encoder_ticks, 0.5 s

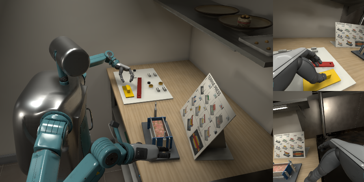R joints -4 71 44 132 92 -66 66, 420 -302 270, 20 74 -65, 97 -26 0, 96, tips 15 -12 123, 24 105 124, 6 106 125. L joints -39 67 55 72 128 -74 -19, 346 583 94, 12 -71 -69, -99 -17 0, 34, tips 15 -22 124, 24 -71 126, 7 -72 126. Torso joints 287. Base. Camera 343 -970 893, 4 87 -50, 100 -5 0
1998,2855,2543,3547,3096,1300,2802,96,15,-12,123,24,105,124,6,106,125,1608,2805,2670,2865,3506,1206,1835,34,15,-22,124,24,-71,126,7,-72,126,287,0,0,2048

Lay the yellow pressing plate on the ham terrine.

1998,2855,2543,3546,3096,1301,2801,96,15,-12,123,24,105,124,6,106,125,1612,2791,2608,2884,3524,1264,1801,34,15,-21,124,24,-70,126,7,-72,126,287,0,0,2048
